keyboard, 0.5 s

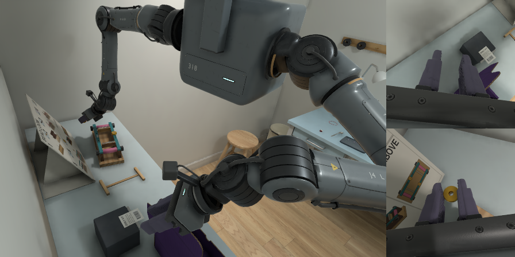R -498 653 1075, -70 66 28, 38 0 93, 24. L -39 416 318, -69 71 13, 18 0 98, 30. Base. Camera 765, 5 52 85, 99 -10 0

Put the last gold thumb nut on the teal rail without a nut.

R> d75 r14 s72 x23
